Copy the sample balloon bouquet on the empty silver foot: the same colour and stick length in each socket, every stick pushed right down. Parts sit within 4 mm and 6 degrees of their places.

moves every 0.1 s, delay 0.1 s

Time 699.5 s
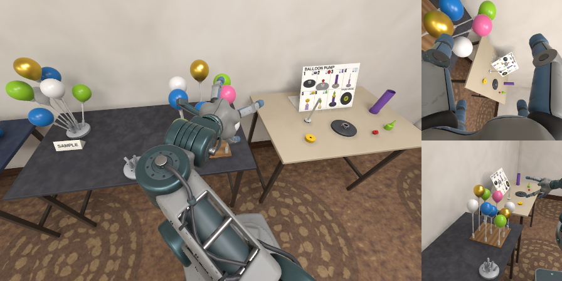C549 R514584354534541584589458484160t500407658i593500658m500593658r407500658e521569245

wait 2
R500500502
R499501505499499500500
R498502508498498499500
R498502510498498499500
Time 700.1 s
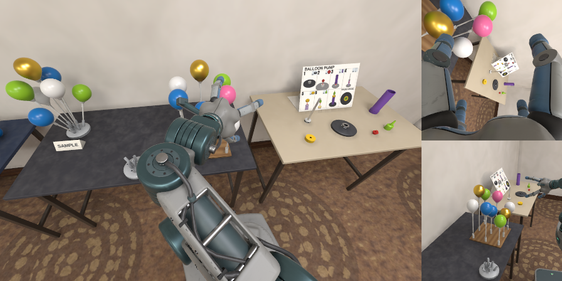C549 R514585356533542584589457486160t500407658i593500658m500593658r407500658e521569246

R498502513498497499500
R498503516497496499500e501501512
R498504519497496499500e501499515
R499504521496496498500e501498516
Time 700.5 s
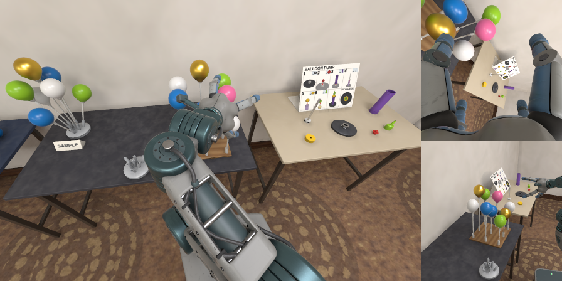C549 R513586363530545584589455492160t500407658i593500658m500593658r407500658e520569251

R500505522496495498500e502499516
R502505523495494498500e504500517
R504505524495493497500e505500518
R505505525495493497500e507500518
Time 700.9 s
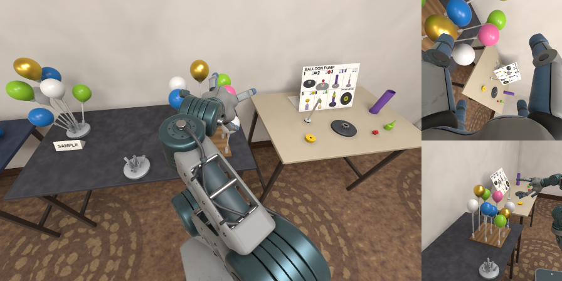C549 R513588372525550583587452502160t500407658i593500658m500593658r407500658e521568258

R508505524495492497500e509500518
R511506523494492497500e512500517
R514506522494491497500e514499517
R517506520494491496500e517499516
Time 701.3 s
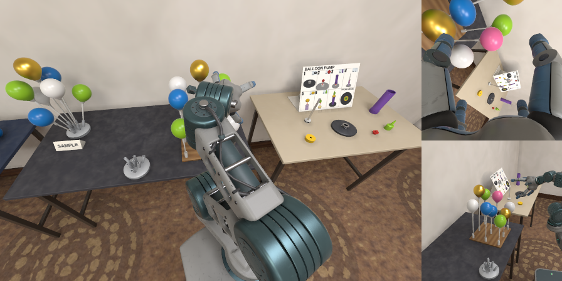C549 R517591382519556581584448517160t500407658i593500658m500593658r407500658e526567266

R520506517494491496500e519499514
R522507513494491496500e521499512
R524506510493490496500e523499509
R526506506493490496500e524499506
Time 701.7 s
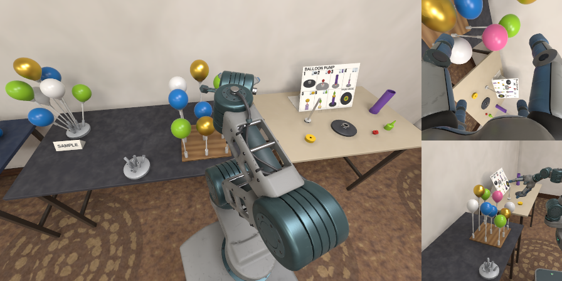C549 R526594388512563577577445533160t500407658i593500658m500593658r407500658e534566271

R528506502494490496500e525499502
R528506498494490495500e526498499
R528505496495490495500e527496498
R525504496495490496500e528494498
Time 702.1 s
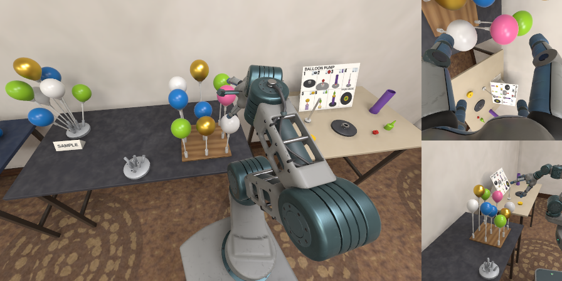C549 R538597388506569572567443548160t500407658i593500658m500593658r407500658e545565272

R522503496496490496500e529492498
R519503496497490496500e530491497
R514502496498490497500e530490497
R510502496499490498500e528490497
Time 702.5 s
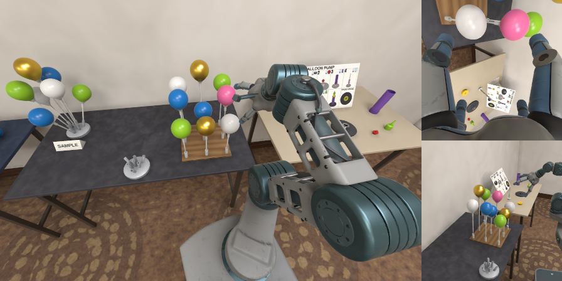C549 R545598387500572570557443559160t500407658i593500658m500593658r407500658e554563271

R507502495499490498500e525489496
R504502494500491498500e522490495
R502503492500492498500e519492494
R500503491500493499500e516493493
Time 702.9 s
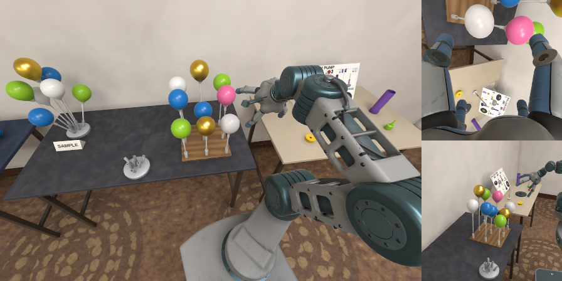C549 R547599384492573568545441567160t500407658i593500658m500593658r407500658e567558269

R499503491499493499500e513493493
R498503491499493499500e511494494
R497503491499494499500e509495493
R497502491500495500500e507495493
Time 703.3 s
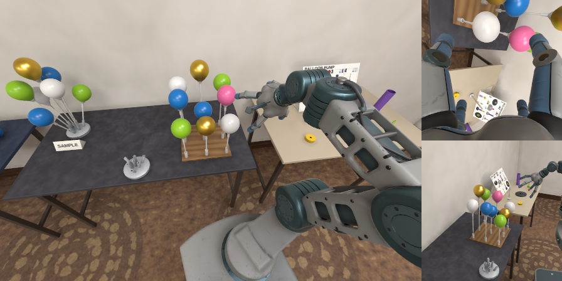C549 R546600380487574567537441572160t500407658i593500658m500593658r407500658e571555267

R497502492500496500500e505496493
R497502493500496500500e503497495
R497502495499497500500e502497496
R497502496499498500500
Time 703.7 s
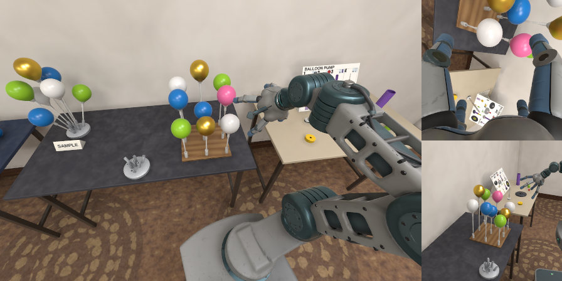C549 R545601377484574566533441574160t500407658i593500658m500593658r407500658e573554264

R498500497500499500500
hold
R500500500
hold
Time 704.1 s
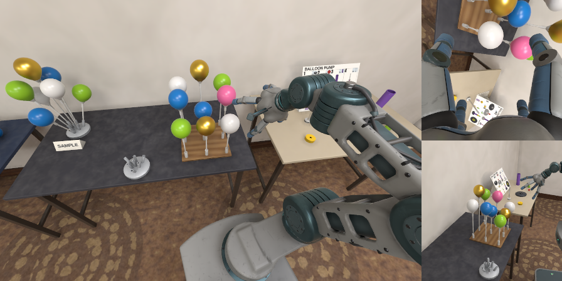C549 R545601376483574565532441574160t500407658i593500658m500593658r407500658e574554264

hold
hold
B500500503
B500500510
B500500519
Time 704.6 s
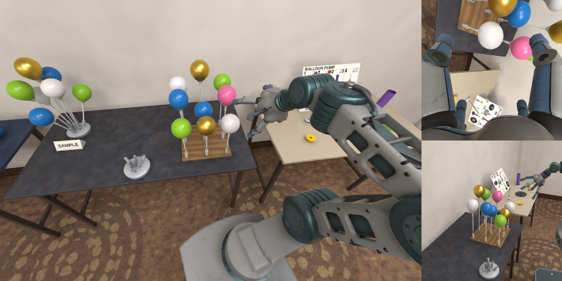C549 R545601376483574565533442574160t500407658i593500658m500593658r407500658e574554264

B500500528
B500500535
R499500500 B500500543
B500500550
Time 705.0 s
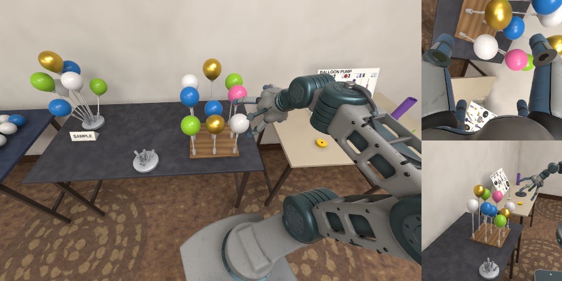C549 R544601376483574565533441574160t500407658i593500658m500593658r407500658e574554264

B500500556
R499500500500499500500 B500500561
B500500567
B500500572
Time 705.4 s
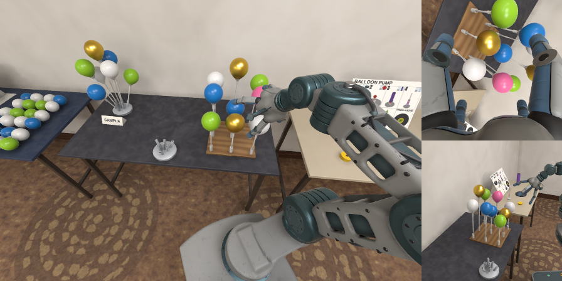C549 R544601376483574565532442575160t500407658i593500658m500593658r407500658e573554264

B500500575
B500500578
B500500581
B500500583
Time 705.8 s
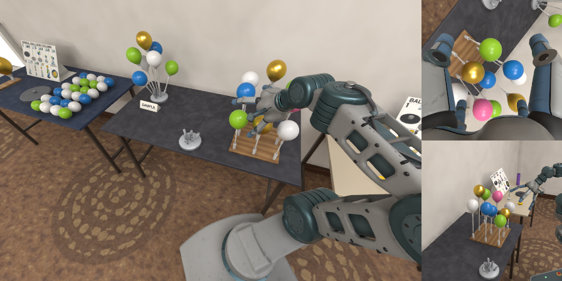C549 R544601376483574565532442575160t500407658i593500658m500593658r407500658e573554264

B500500583
B500500582
B500500581
B500500579
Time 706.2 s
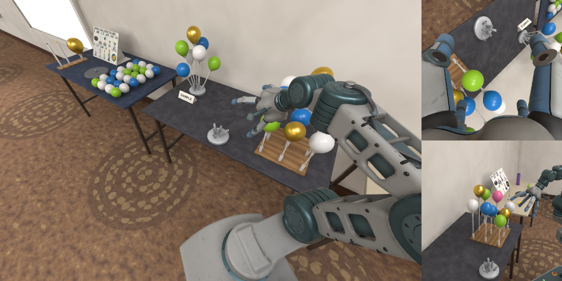C549 R544601376483574565532442575160t500407658i593500658m500593658r407500658e573554264

B500500576
B500500572
B500500568
B500500563
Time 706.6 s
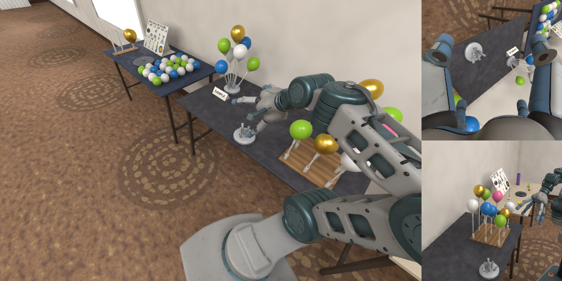C549 R544601376483574565532442575160t500407658i593500658m500593658r407500658e574554263

B500500556
B500500549
B500500542
R501500500 B500500535
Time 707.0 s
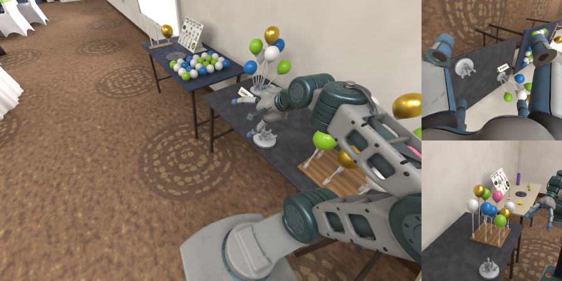C549 R544601376483574565532442575160t500407658i593500658m500593658r407500658e574554264

B500500527
B500500519
B500500511
R501500500500501500500 B502500504
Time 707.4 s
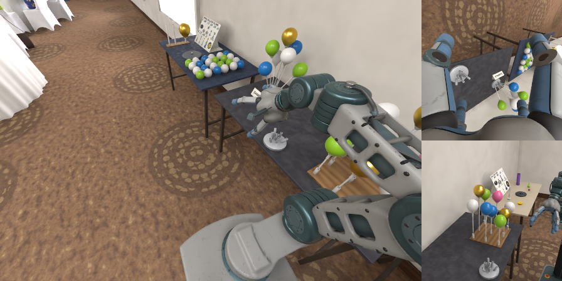C549 R544601376483574565532441575160t500407658i593500658m500593658r407500658e573554264

B512500500
B526500499
B539500499
B549500500
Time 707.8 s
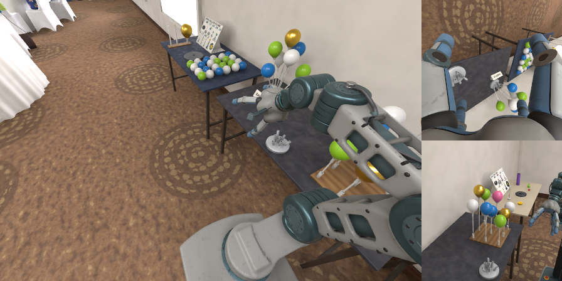C549 R545601376483574566533441574160t500407658i593500658m500593658r407500658e574554264

B556500500
B557500500
B553500500
B546500500
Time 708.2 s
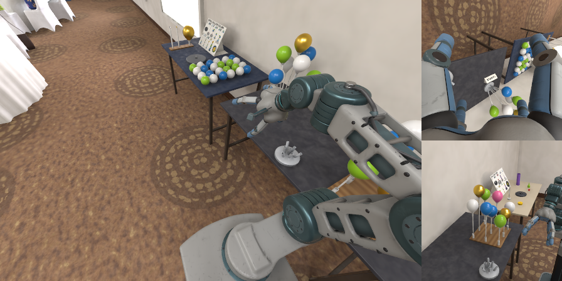C549 R545602376483574565533442574160t500407658i593500658m500593658r407500658e574554263

B534500500
R500499499 B520500500
B507500498
B500500493
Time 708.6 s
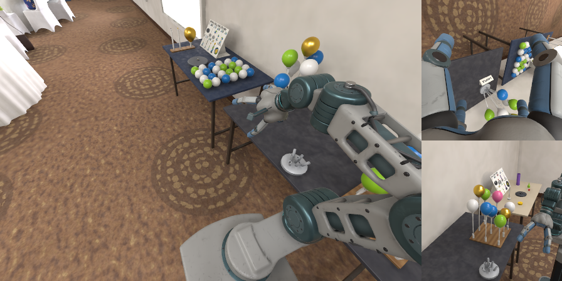C549 R545601376483574565533442574160t500407658i593500658m500593658r407500658e574554264

B499500485
B500500476
B500500467
R501500500 B499500460
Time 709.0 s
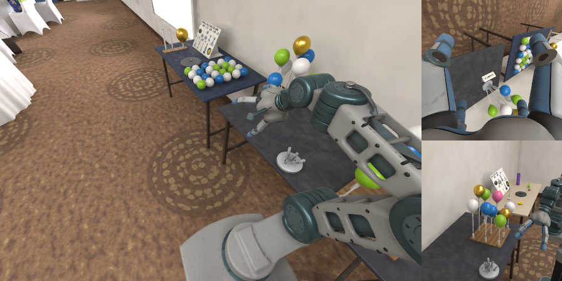C549 R545601376483574565533442574160t500407658i593500658m500593658r407500658e574554264

B499500453
B500500447
R500500500 B500500441
B500500435
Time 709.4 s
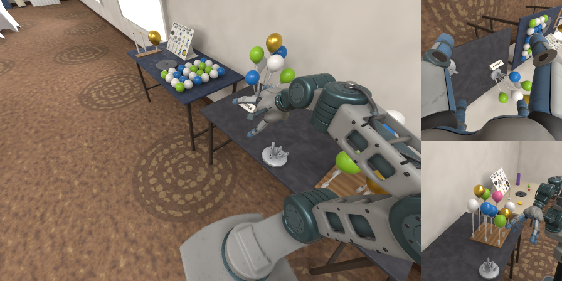C549 R545601376483574565533441574160t500407658i593500658m500593658r407500658e573554265

R501500499 B500500430
B500500426
B500500423
B500500420
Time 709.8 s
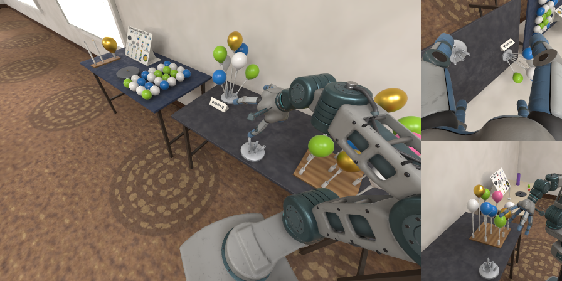C549 R545601376483574565533442574160t500407658i593500658m500593658r407500658e573554264

B500500418
B500500417
B500500418
B500500419
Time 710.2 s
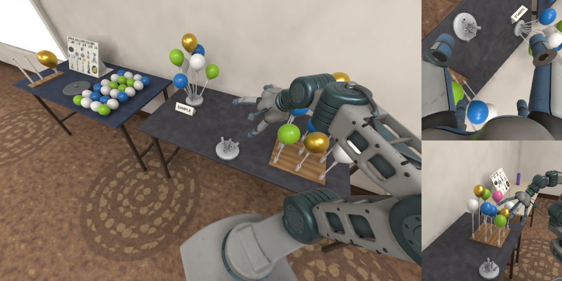C549 R545601376483574565533442574160t500407658i593500658m500593658r407500658e573554264

B500500420
B500500423
B500500427
B500500431
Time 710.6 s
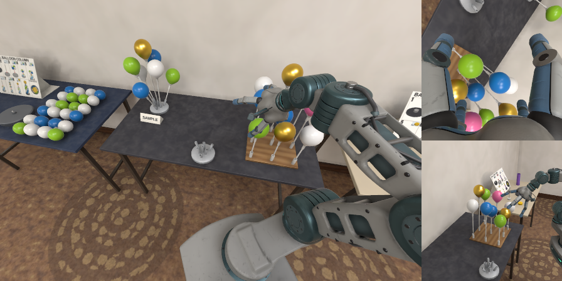C549 R545601376483574565533442574160t500407658i593500658m500593658r407500658e573554264

B500500436
B500500442
B500500448
B500500455
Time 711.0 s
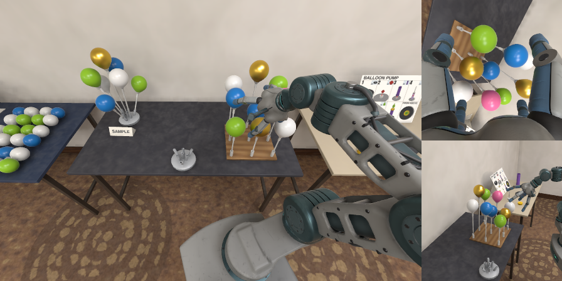C549 R545601376483574565533442574160t500407658i593500658m500593658r407500658e573554264

R499500500 B500500463
B500500471
B500500478
B500500487
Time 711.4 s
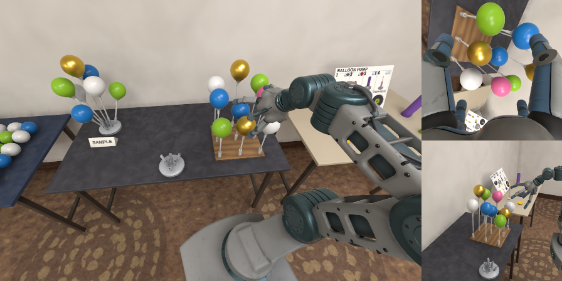C549 R545601376483574565533442574160t500407658i593500658m500593658r407500658e573554264

R499500500 B500500495
hold
hold
hold
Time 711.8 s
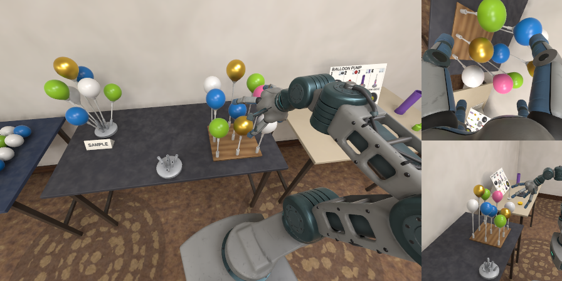C549 R545601376483574565533442574160t500407658i593500658m500593658r407500658e574554264

R506507503500501500500t500512500i488500500m500488500r512500500
R513514506500503500500
R519518513501507501500t500511500i489500500m500489500r511500500
R521518518501511501500t500510499i490500499m500490499r510500499
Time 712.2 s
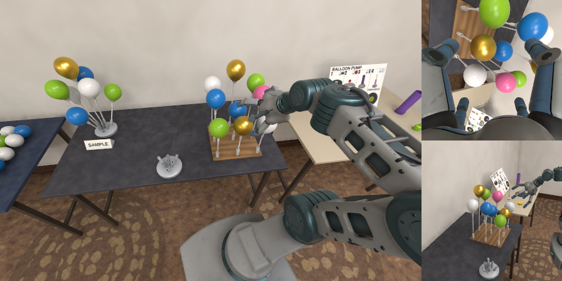C549 R549606379486573566536441572144t500419658i582500658m500582658r418500658e572553265

R523520521501514500500t500511500i489500500m500489500r511500500
R523522521501516500500t500509500i490500500m500490500r510500500
R523526516501517500500t500505501i491500501m500491501r509500501
R522530511502517499500t500502500i497500500m500497500r503500500
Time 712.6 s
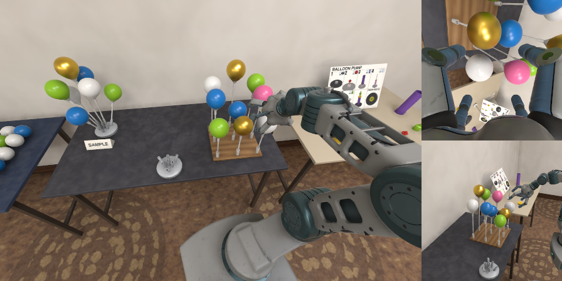C549 R559616387500573569552441562122t500430658i571500658m500571658r429500658e570551273

R518532505506514498500t500506500i492500500m500491500r508500500e502496517
R511531502508510498500t500514499i481500499m500481499r519500499e503495516
R508526502508507498500t500503500i495500500m500496500r505500500e499495519
R504521507506504499500t500495499i506500499m500507499r494500499e495496522
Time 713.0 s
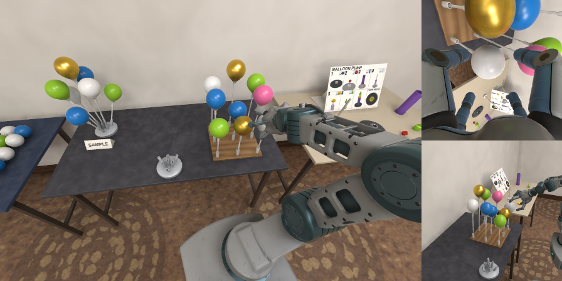C549 R565628390513566574560435548099t500440658i558500658m500558658r442500658e569549282

R502516510t500491500
R503511508
R501505505m500503500
hold
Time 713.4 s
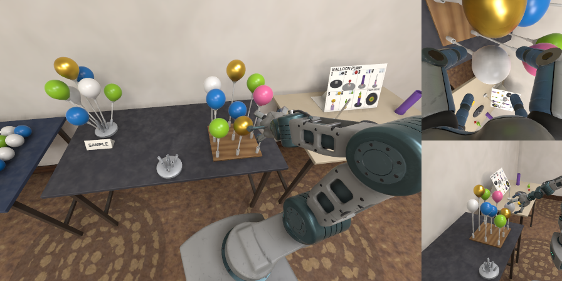C549 R566633393514564575560434545119t500431658i568500657m500569657r432500657e567549288

hold
hold
R502508509
R503517519e494503527
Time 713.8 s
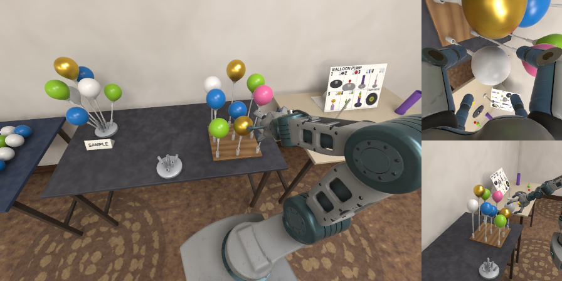C549 R566634394514564575560434545120t500431658i569500657m500569657r431500657e567549290

R504521524e494507533
R504519521t500506500i494500500m500494500r506500500e496508528
R503514516t500511500m500489500
R502510512
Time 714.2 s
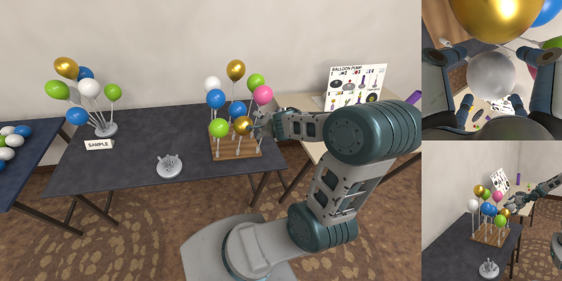C549 R568642402514565575560434545114t500434658i567500657m500567658r433500657e565551300

R502505506t500505500i494500500m500495500r506500500
Ri496500500m500498500r504500500
Rt500506499i489500500m500491499r511500500
Rt500503500i497500500m500496500r503500500
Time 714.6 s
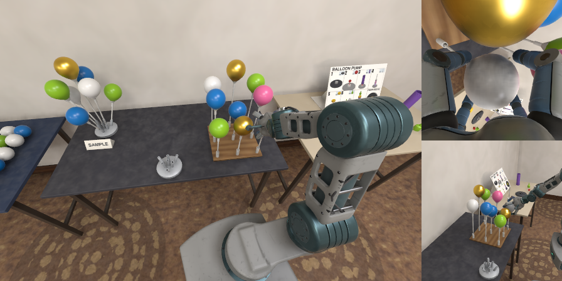C549 R568644405514564575560434545097t500442657i559500657m500558657r441500657e564552304

Rt500505500i495500500m500495500r505500500
Rt500501500i499500500m500499500r501500500
Rt500507499i489500499m500489499r511500499
Rt500513498i480500497m500480497r520500497
R500498500t500517497i474500495m500473495r526500495
R499492500
R499485500i476500495
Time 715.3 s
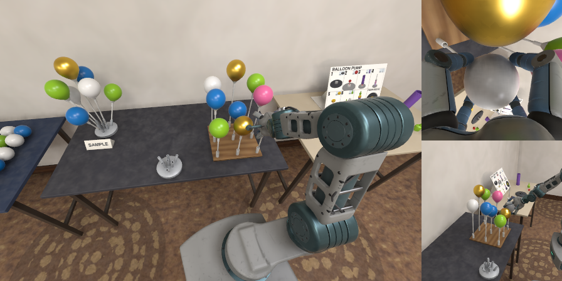C549 R568642405514564575560434545090t500446657i554500657m500554657r445500657e565552303

R500478500
R500473500
R500473500
R500477500
